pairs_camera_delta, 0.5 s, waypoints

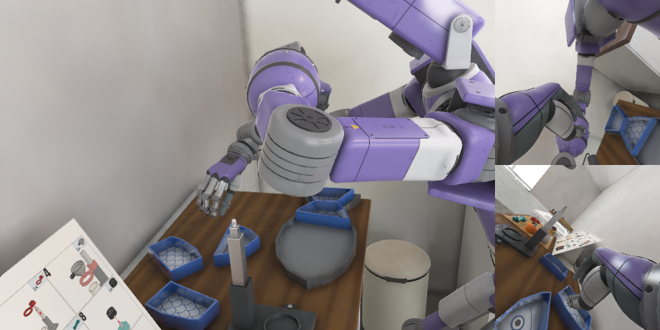R -70 105 1035, -28 96 6, -42 -7 -91, 31, tips 15 23 124, 21 69 126, 4 69 125, -12 69 122. L 140 -100 1008, -6 67 74, -66 53 -53, 16, tips 15 -31 125, 21 -63 125, 4 -62 125, -13 -63 121. Base. Camera 1417, -8 -92 -39

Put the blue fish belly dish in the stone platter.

R: position x=-37 y=+63 z=-80 rotation rx=+7.0 ry=-2.4 rz=+3.0 grip=-11 thumb thumb_x=+0 thumb_y=+5 thumb_z=+0 index index_x=+0 index_y=-4 index_z=+0 middle middle_x=+0 middle_y=-4 middle_z=+0 ring ring_x=+0 ring_y=-3 ring_z=+0 | L: position x=-21 y=-59 z=-37 grip=+1 thumb thumb_x=+0 thumb_y=+0 thumb_z=+0 index index_x=+0 index_y=+0 index_z=+0 middle middle_x=+0 middle_y=+0 middle_z=+0 ring ring_x=+0 ring_y=+1 ring_z=+0 | base forward=+0 left=+0 turn_left=+0.0
